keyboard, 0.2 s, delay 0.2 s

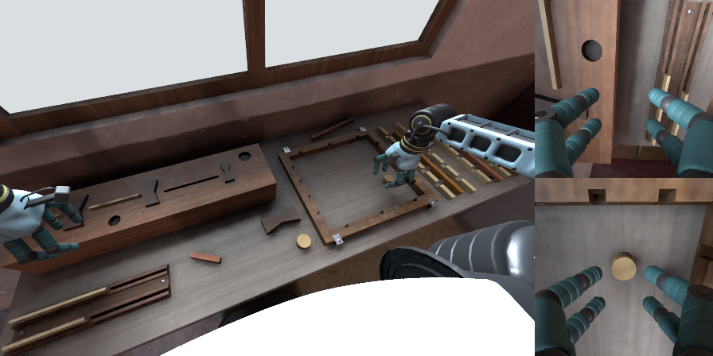R 386 528 383, 0 100 0, 35 -1 -94, 41, tips 19 -29 131, 19 28 131, -19 29 131, -19 -29 131. L -421 408 145, 0 100 0, 40 0 -92, 49, tips 19 33 131, 19 -32 131, -19 -32 131, -19 32 131. Base. Head -20 54. Camera 569, 0 81 58, 100 0 0

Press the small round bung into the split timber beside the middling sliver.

R> x3 index 0 3 1 middle 0 2 1 ring 0 -2 1
